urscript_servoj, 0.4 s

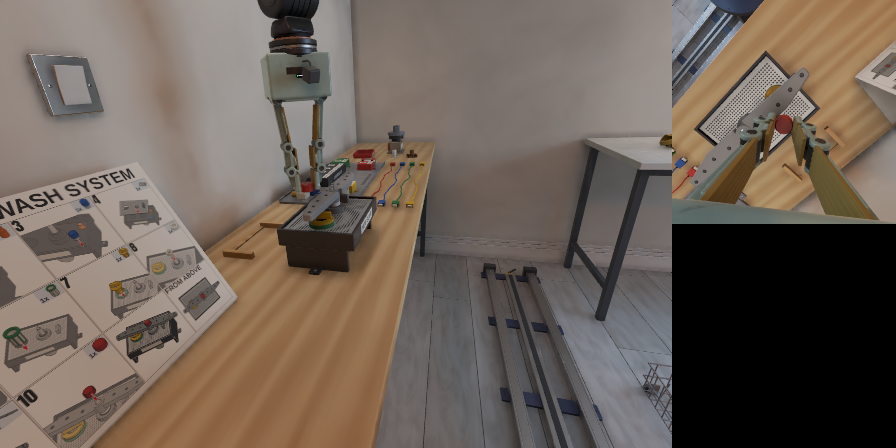R joints 26 31 101 1 49 -154, 711 -326 984, 1 1 -100, 79 61 1, 29. Torso joints 35. Base. Camera 426 307 1162, 31 -87 -39, -95 -30 -7
servoj([0.4539, 0.5370, 1.7542, 0.0198, 0.8480, -2.6952])
rq_move(214)
set_torso([0.035])
set_base([0.000, 0.000, 0.0000])

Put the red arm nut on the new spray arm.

servoj([0.5438, 0.5386, 1.7376, -0.0002, 0.8670, -2.8747])
rq_move(220)
